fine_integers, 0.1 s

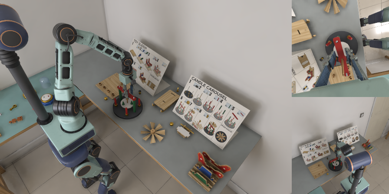R 427 -14 175, 1 0 -100, -100 -2 -1, 38. Base. Camera -142 -784 1148, 47 50 -73, 73 -68 0
42727,-1399,17513,-22431,21905,-29,3815,0,0,0

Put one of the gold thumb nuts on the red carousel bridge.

42732,-1400,19296,-22574,21757,-31,3819,-4,-6,0
